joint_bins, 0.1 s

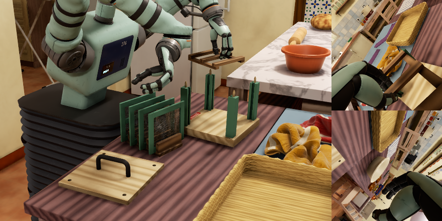R joints 160 58 -147 114 -143 129 -172, 474 -376 240, -49 -80 -34, 87 -48 -12, 33, tips 12 16 104, 18 62 105, 3 62 105. L joints 141 60 -97 112 112 -70 80, 514 31 226, 0 1 -100, -91 42 1, 11, tips 13 -28 104, 18 -51 105, 4 -51 105. Torso joints 130. Base. Camera 986 -1212 564, -44 82 -37, 88 47 0

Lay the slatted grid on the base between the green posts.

128 128 128 128 128 128 128 104 128 128 128 128 128 128 128 128 128 132 117 124 118 131 122 143 0 128 128 128 128 128 128 128 128 128 128 128 128 128
